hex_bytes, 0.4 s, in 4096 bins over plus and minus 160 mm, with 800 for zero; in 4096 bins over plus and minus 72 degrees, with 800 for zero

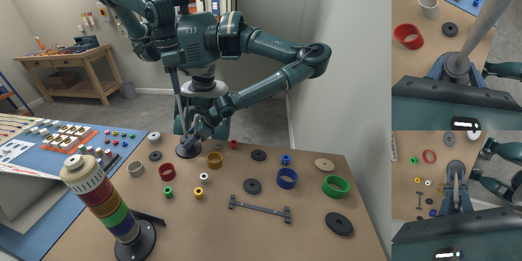R -92 228 542, 1 100 1, -21 -1 98, 20. L -93 449 541, -74 67 5, 7 0 100, 55. Base. Camera 500, -8 60 80, 99 13 0

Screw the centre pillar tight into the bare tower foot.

8047FE7FC8067F9293D1780080080080080080095E800800800
